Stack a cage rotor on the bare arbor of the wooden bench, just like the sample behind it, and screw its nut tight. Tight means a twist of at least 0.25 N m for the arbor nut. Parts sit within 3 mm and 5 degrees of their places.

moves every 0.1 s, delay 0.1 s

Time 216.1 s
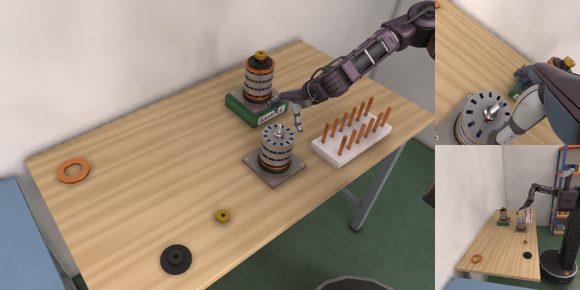C546 R544672444485599492437497578081t514478598i514599599m504562592r488571596l476586585e624607458

Rl504477468
Rt500503501m501498495l501497482
Rr500500495
Rt500501500m500499498l500500497
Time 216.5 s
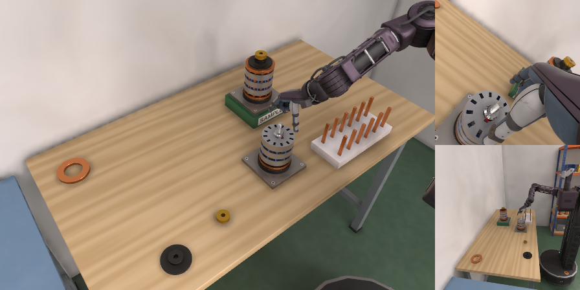C546 R544672444485599492437497578062t513489603i513589604m505537564r492534559l482533553e624607458

hold
R502500500500498500500t500512501i500487502
R507500502501492500500t500517501i500482502
R515500506502484499500t500515501i500484501
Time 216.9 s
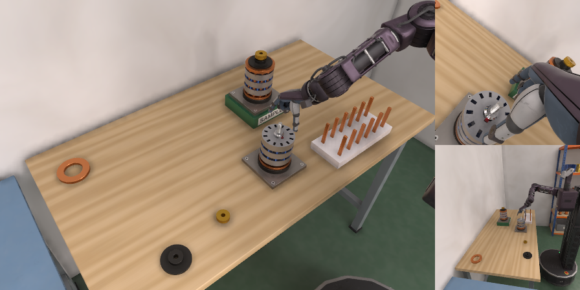C546 R544672444485599492437497577056t513492604i513586604m505536563r492534556l482533551e624607458

R524500510502474498500t500513500i500489500
R530503513502468497500t500514500i500489500e543495514
R532510514503465498500t500514500i500488500e541496511
R532516514504465498500t500510500i500488500e536497508
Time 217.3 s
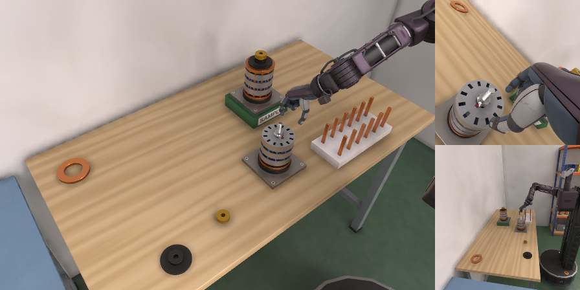C546 R553673448491599490416497555027t513512605i513567606m505536563r492534556l482533551e636606463

R532521514504465498500t500508500i500494500e532504507
R531521513503465498500t500503500i500495500e528508506
R530521513503467499500i500498500e526517506
R528519513504469499500t500506498i501491498m500500499r500500499l501500499e529530507
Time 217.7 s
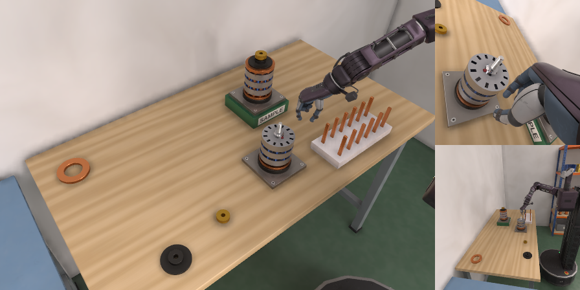C546 R565680454497600492401498511011t513523605i513557606m505536562r492534556l482533551e649607466

R529516512504468500500t500502499i500496499m500501500e530538506
R531512512504465500500t499500500i499501500r500499500
R531508511504466501500i499504501m500500501r500500501
R528506510504469501500
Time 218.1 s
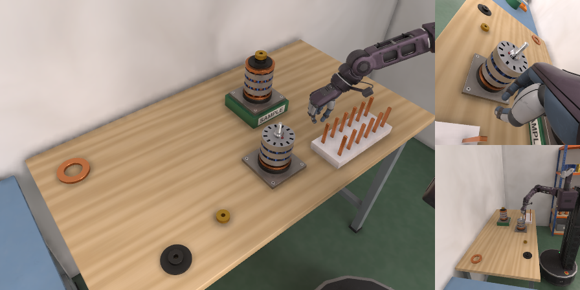C546 R577687460500600496405499468006t513525604i513552605m505537562r492534555l482533550e660619468

R519510507503478500500
R510517504501488500500
R503519500501495500500
R501517499
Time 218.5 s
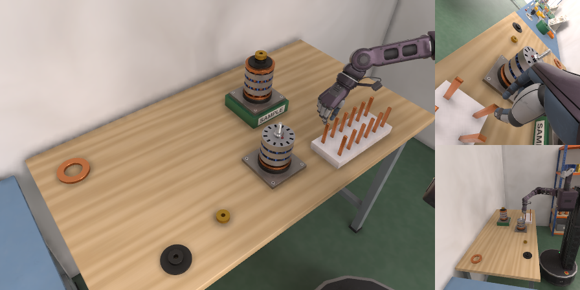C546 R585691464499600500420499441009t512524604i513554605m505536563r492534556l482533550e664627468

R500509499
hold
hold
Rt500503500i500496500
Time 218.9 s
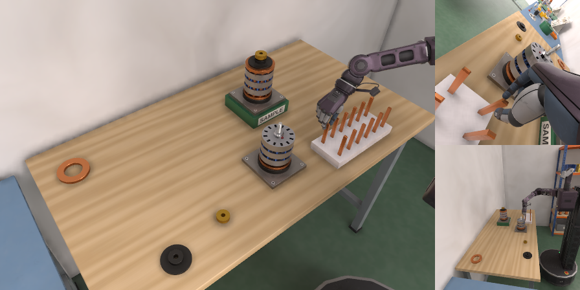C546 R585695464499600500421500439009t512524604i513554605m505536563r492534556l482533550e664630468

Rt500505500i500495500
Ri500494500
Rt500504500i501494500
Rt500504500i501494500
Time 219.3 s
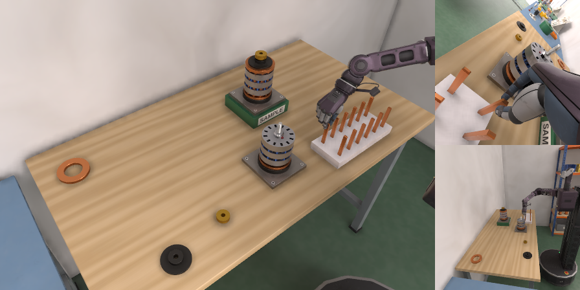C546 R585695464499600500421500439002t512528604i513549606m505536563r492534556l482533550e664630468

Rt500504500i501494499
Rt500501500i500496499
Rt501505498i501493497m500500499r500500499
Rt501511496i502489496m500500497r500500497l500500498
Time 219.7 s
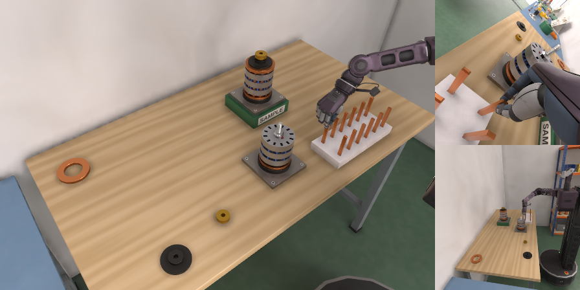C546 R585695464499600500420500439000t512529605i514545606m505536563r492534556l482533550e664630468

Rt502515494i503486494
Rm500500497
Ri500486494m500500497r500500498l501500498
R500497499i496485493r500500498
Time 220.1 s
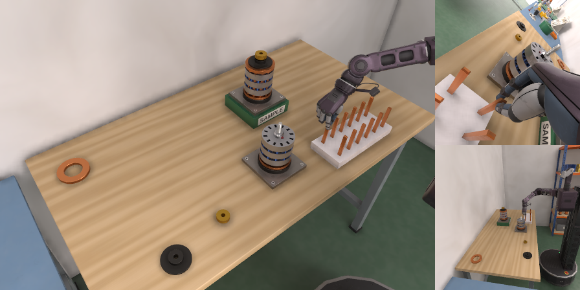C546 R585695464499600500420500439000t515531604i522544606m505536559r492534553l482533548e664630468

R501491499m500500497r500500498l501500498
R500481499e501487501
R499469499t503514495i501486494m500500497r500500498l500500498
R499459498
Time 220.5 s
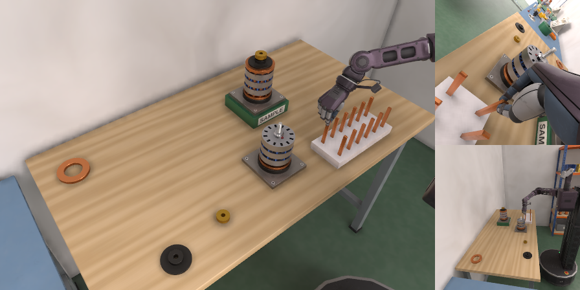C546 R585691464499600501421500439000t512531604i514544605m505537556r492533551l483533546e664628468

R500448498
R500443499t505514495m500501498r500501498l500501499e504474499
R499440499e503472498
R499440499e502472497
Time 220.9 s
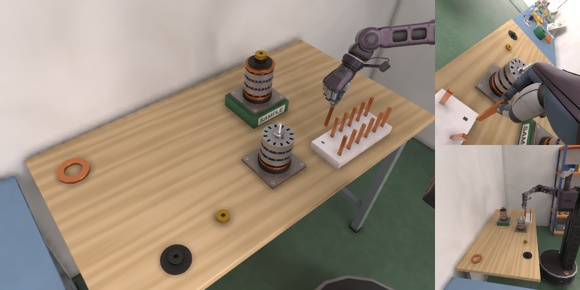C546 R585671464499600501420500439000t512531604i514544605m505537553r492534549l482533544e666619468

R499439498e501473496
R496441498i502487495r499501499l500501499e496475496
R488450496499501499500e487478497
R475463494499501500500e476483498
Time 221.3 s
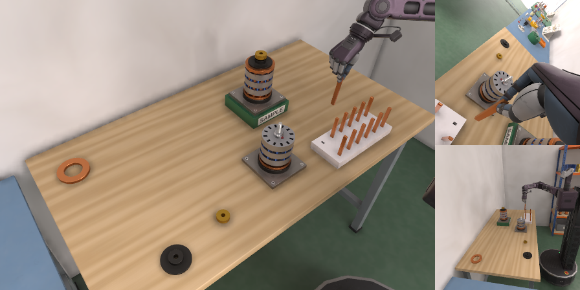C546 R584648464499600501420499439000t513531604i514544606m505538553r492535548l482534543e667608466

R459479492499501501500e463487498
R447492490499501501500
R441499488498502501500
R440500487
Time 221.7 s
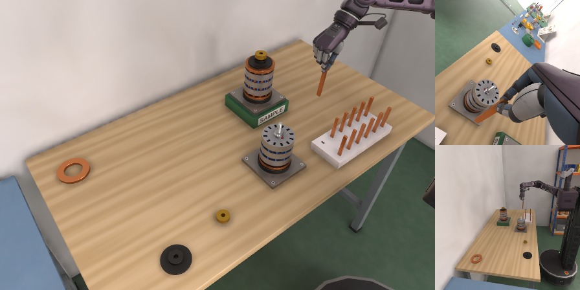C546 R568640461499600498419498441000t513531604i514544606m505538553r491535547l482535543e653603465

R441501488499502502500
R443502488499502502500e445505484
R448509489499502502500e450507482
R460519491
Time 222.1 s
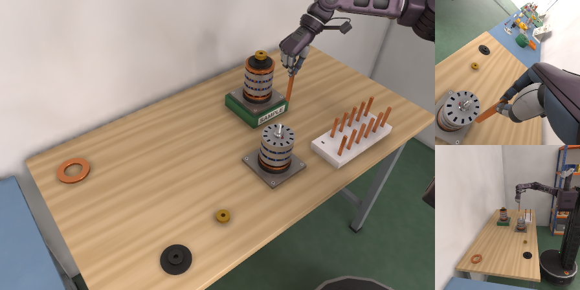C546 R546641456497600496418495443000t513531604i514544606m505538553r491535547l482535543e631604461

R476534494500501501500
R490541497
R498539499
R500530499
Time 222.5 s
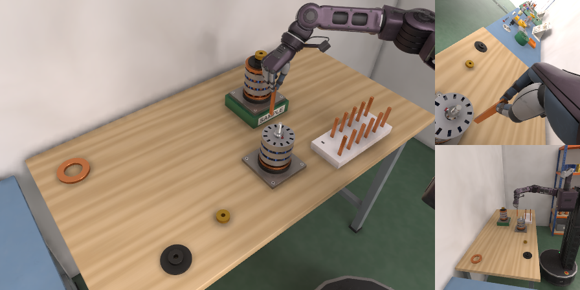C546 R537654454497600495418495443000t513531604i514544606m505538553r491535547l482535543e620611457

R500521499
R500512498e500505501
R500505498e501499500
hold
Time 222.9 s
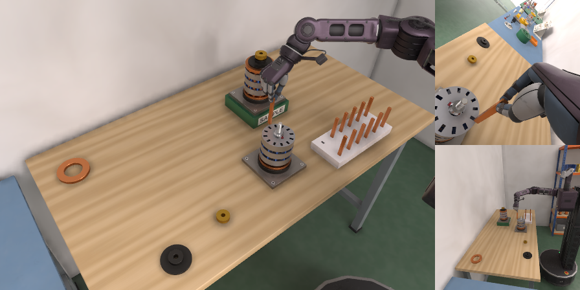C546 R537662455496600495418494444000t513531604i514544606m505538553r491535547l482535543e621616458

hold
R500499499
hold
hold
R500499498499499500500
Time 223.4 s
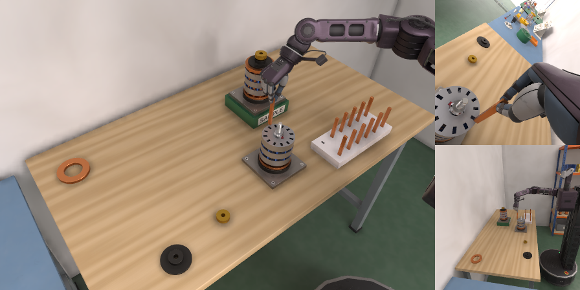C546 R537662455496600495418494444000t513531604i514544606m505538553r491535547l482535543e621616458

R500499497498497501500
R501499497497496501500
R501500497498496501500t502513495i502486494r500501499
R500499497498497500500
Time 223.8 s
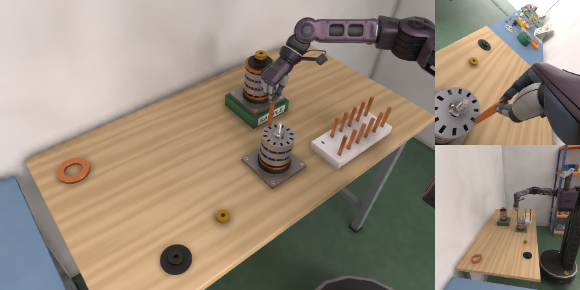C546 R537662454496600493419492441000t513531604i514544606m505538553r491535547l482535543e620617458

R500499498499498500500
hold
hold
hold
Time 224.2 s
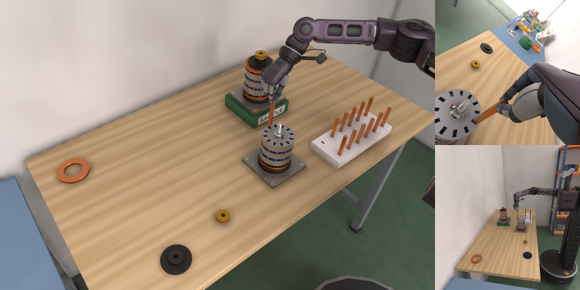C546 R537662454496599491421491439000t513531604i514544606m505538553r491536547l482535543e620618457

R500500498
R500500497
R501501496
R501502497
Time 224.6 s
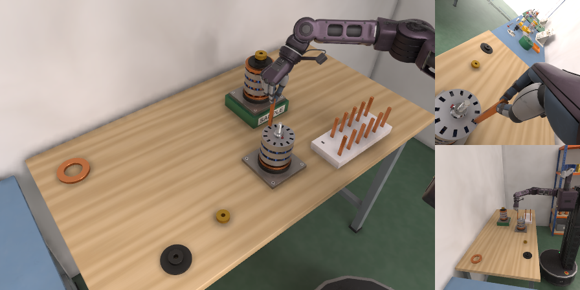C546 R537662454496599491421491439000t513531604i514544606m505538553r491536547l482535543e620618457

R500503498
R500503498
R500502498
R500502498
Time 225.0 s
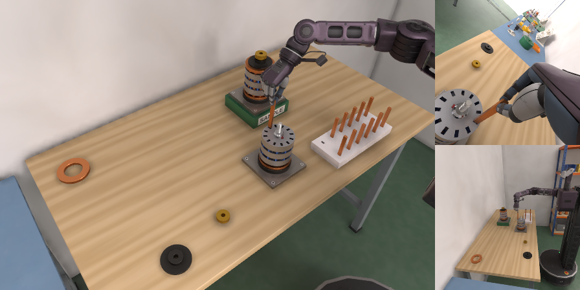C546 R537663453496600491421491439000t513531604i514544606m505538553r491536547l482535543e620618458

R500502498
R500502498
R500502499
R500502500
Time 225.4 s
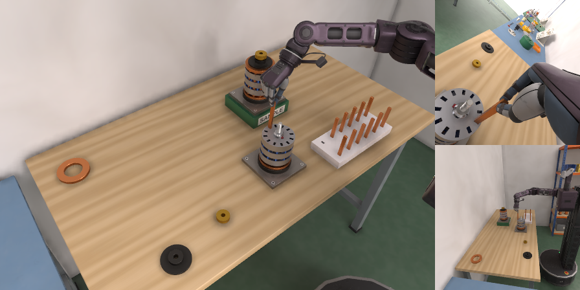C546 R537664453496600491421491439000t513531604i514544606m505538553r491536547l482535543e620619458

R499502500499500500500
R499501499
hold
hold
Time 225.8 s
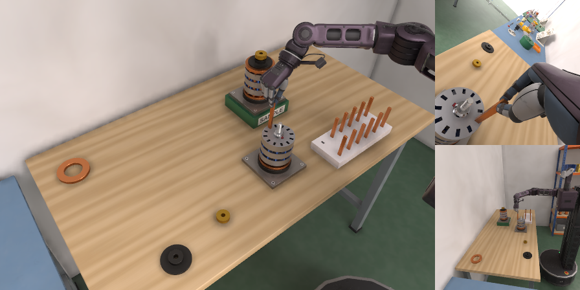C546 R537665453496599490421490439000t513531604i514544606m505538553r491536547l482535543e620620458

hold
R501500499
R501502499
R500504500499501500500
R500505500
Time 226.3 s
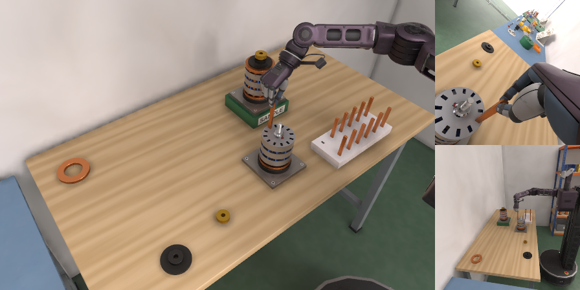C546 R538666454496599490421490439000t513531604i514544606m505538553r491536547l482535543e620620458

R500505500
R500505499
R500505499500500500500
R500505498
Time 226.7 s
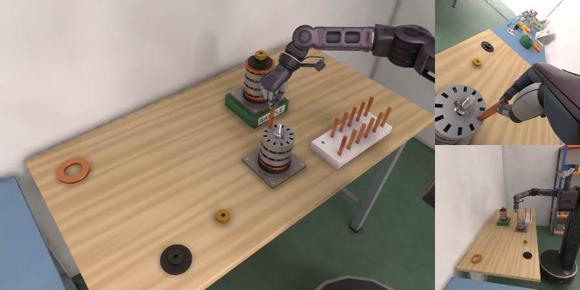C546 R538668454496599489421490440000t513531604i514544606m505538553r491536547l482535543e620622458

R500505498
R500505498
R500506499
R500506499
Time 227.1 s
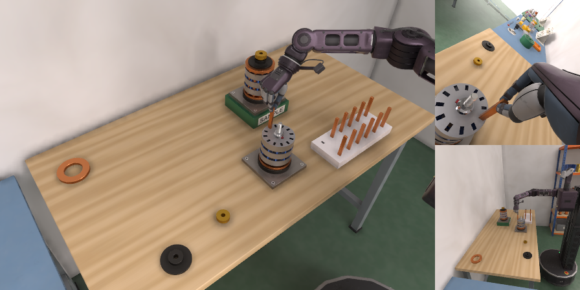C546 R538670454496599489421490440000t513531604i514544606m505538553r491536547l482535543e620623458

R500505499
R500505499
R500505499
R500506498
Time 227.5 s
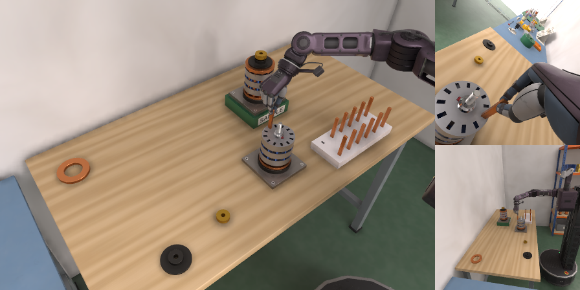C546 R538672454496599489421490440000t513531604i514544606m505538553r491536547l482535543e620625458

R500505498
R500505498
R500505499
R500506499
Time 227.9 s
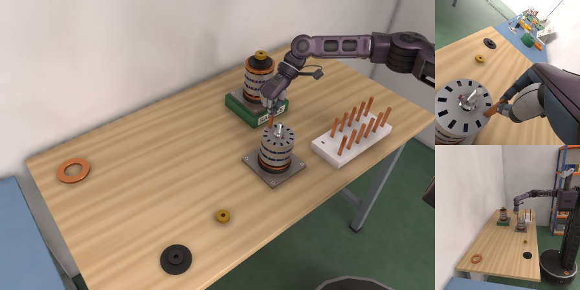C546 R538675454496599489421490440000t513531604i514544606m505538553r491536547l482535543e620626457

R500506499
R500505498
R500505498
R500505498
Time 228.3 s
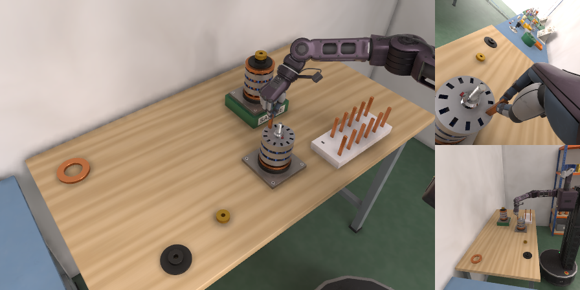C546 R538677454495599489421490440000t513531604i514544606m505538553r491536547l482535543e619628457

R500506499
R500505499e499499499
R500505499
R500504499500500500500
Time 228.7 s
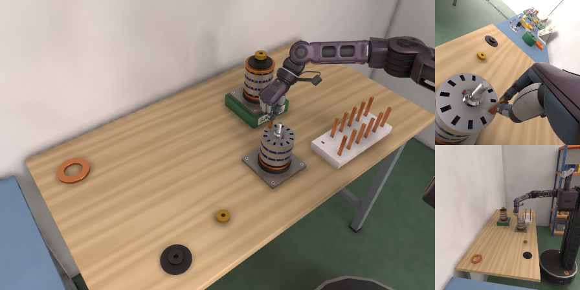C546 R538680454496599489421490440000t513531604i514544606m505538553r491536547l482535543e619629457

R500505499
R500503499
hold
hold
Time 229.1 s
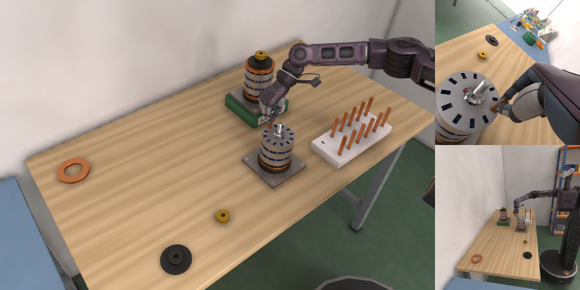C546 R537681454496599488421490440000t513531604i514545606m505538553r491536547l482535543e619629457

hold
R500505499
R500510499
R500512499
R500510499
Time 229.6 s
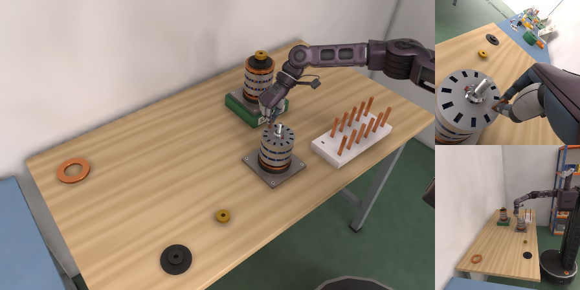C546 R537683454496599489421490440000t513531604i514545606m505538553r491536547l482535543e618631456

hold
R500502498
hold
hold
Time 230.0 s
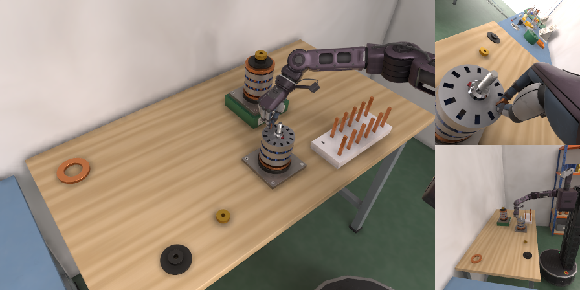C546 R537686454496599489421490440000t513531604i514545606m505538553r491536547l482535543e618632456

R500499499
Rt502507498i501493497
Rt500499500i500499500
R500497499t500498500i500502500
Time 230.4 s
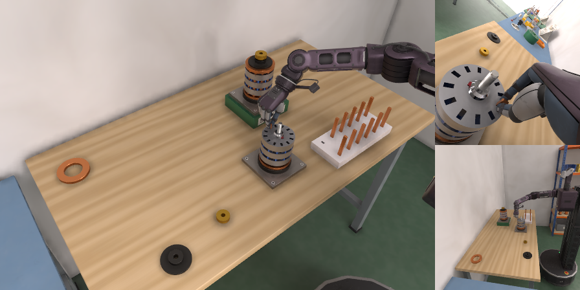C546 R537686454496599489421490440000t513531604i514545606m505538553r491536547l482535543e618633456

R500495499t500496500i500504500
R500490499t500493500i499512500m500499502r500500501l500500501
R501483499t500493500i498514499m500500505r500497503l500499504
R506474498t500498500i499510498r500498505
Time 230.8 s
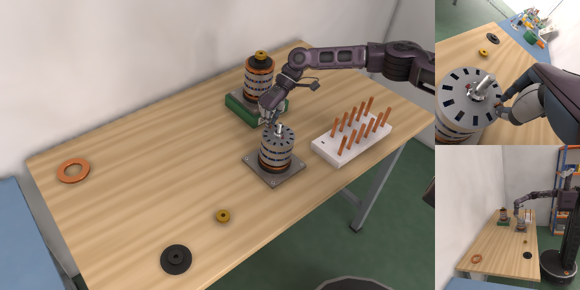C546 R537684454496599489421490440006t512525604i513552607m505537554r491536547l482535543e618632456

R514467497i500501499m500500502r500499503l500499502
R526466497501500499500i500497500m500498504r500500502l501498503e532473517
R539471496502500499500m500499504r500500502l501499503e542472519
R549479494503500498500m500500504e551476518
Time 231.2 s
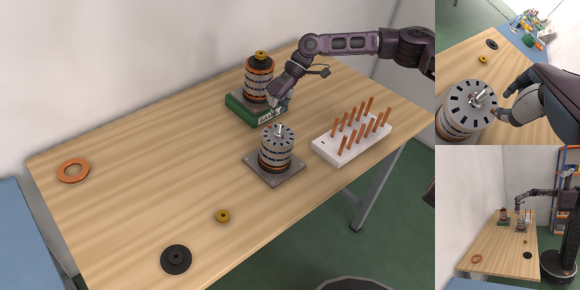C546 R544672454496599490421491440009t513525604i513556606m505536559r492534552l482533547e625624461

R555487493503500498500t500500501r500500502e556481515
R556494494502500498500r500500502l500500501e555485510
R557498494502500498500
R555504494502500498500m500500501
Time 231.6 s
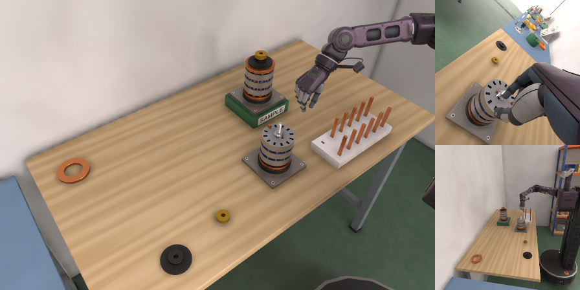C546 R565667452497600494420494440009t512525605i513555606m505536562r492533554l482533549e646616467

R552510494503500498500r500500501
R547521494
R540533495502500498500
R535541495e528515498
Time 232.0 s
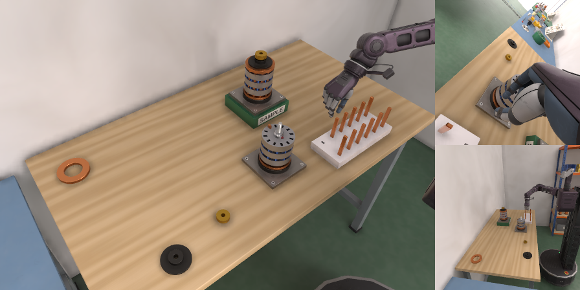C546 R585673451499600497420497440008t512525605i513555606m505536562r492533555l482532550e665615468

R529542496502500499500
R521538496
R512534497
R504525499
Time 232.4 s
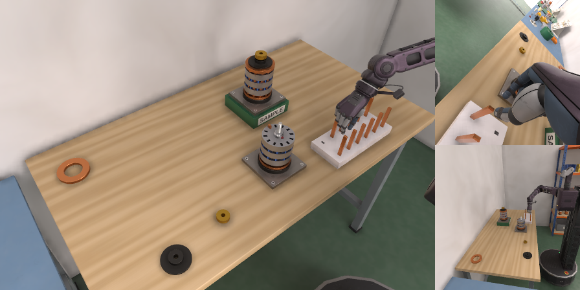C546 R596688450500600499420499440008t512525605i513555606m505536562r492533555l482532550e674621467

R501518499
R500511499
hold
R499501499
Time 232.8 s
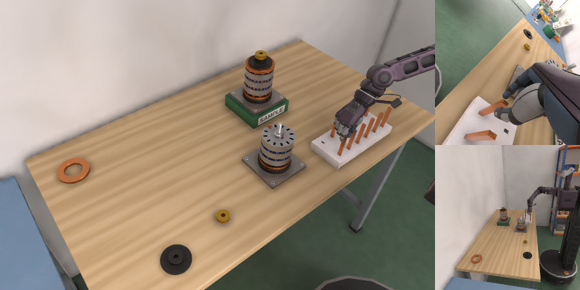C546 R596695450500600499420499440008t512525605i513555606m505536562r492533555l482532550e674626467

hold
hold
Rt500507500i500494500
R500499499
Rt500507500i501494500
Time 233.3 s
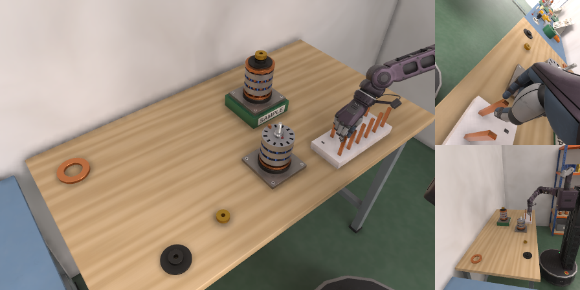C546 R596695450500600499420499440007t512526605i513554606m505536562r492533555l482532550e674626467

Rt500506500i501494500
Rt500506500i501494500
Rt500504499i500496499
Rt501509496i501491496m500500499r500500499l500500499
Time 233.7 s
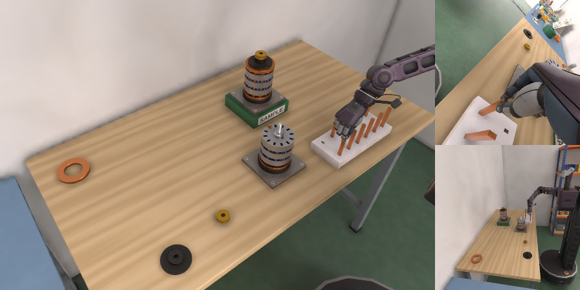C546 R596695450500600499420499440000t512532606i513548607m505536562r492533555l482532550e674626467

Rt502514494i503486494m500500497r500500497l501500498
Rt502517493i503486493
Rt502516494m500500497l501500498
Rm500500497r500500498l500500498
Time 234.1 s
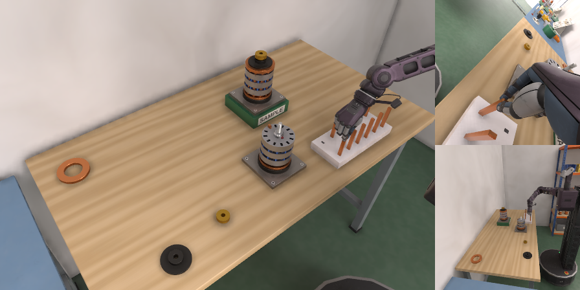C546 R596695450500600499420499440000t513533605i515547606m505536560r492533553l483533548e674626467

Rt502515494r500500498
hold
Rm500500497r500500498l500501498
R499496499
R499491499
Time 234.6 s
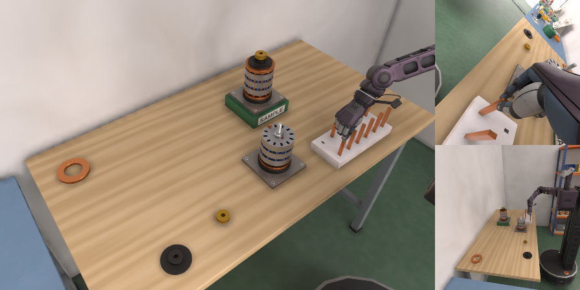C546 R596695450500600499420499440000t513534605i515547606m505536557r492533551l482533546e674626467

R500482499t502514494m500501498r500501498l500501498
R500472498
R498461498
R495454499500501500500
